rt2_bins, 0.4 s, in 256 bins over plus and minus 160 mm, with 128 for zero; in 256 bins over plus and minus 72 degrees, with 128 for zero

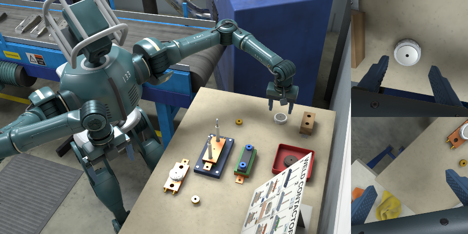R 385 -158 277, 0 0 -100, 0 100 0, 110. L 406 552 65, -5 9 -99, -86 -50 0, 64. Base. Camera 1063 -327 1076, -62 37 -69, 59 80 -11

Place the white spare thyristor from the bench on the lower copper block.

0 128 128 128 128 128 128 0 131 130 106 129 129 128 106 128 128 128
